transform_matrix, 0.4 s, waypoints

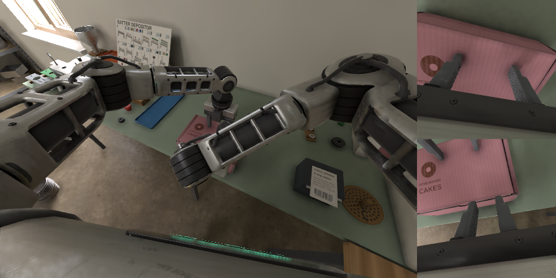R 339 22 144, 59 -17 -79, -28 -96 0, 29. L 496 27 95, 0 0 -100, -28 -96 0, 75. Base. Head 9 54. Camera 112 11 536, 58 9 -81, 15 -99 0
right matrix: 0.755 -0.280 0.593 0.339 -0.223 -0.960 -0.170 0.022 0.617 -0.004 -0.787 0.144; gripper: 0.029
left matrix: 0.960 -0.279 -0.002 0.496 -0.279 -0.960 0.001 0.027 -0.003 -0.001 -1.000 0.095; gripper: 0.075
base: 0.000 0.000 0.000
head: 0.155 0.939

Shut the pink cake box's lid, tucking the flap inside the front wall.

right matrix: 0.755 -0.281 0.592 0.339 -0.222 -0.960 -0.172 0.022 0.617 -0.001 -0.787 0.144
left matrix: 0.960 -0.279 0.000 0.497 -0.279 -0.960 0.001 0.027 0.000 -0.001 -1.000 0.087
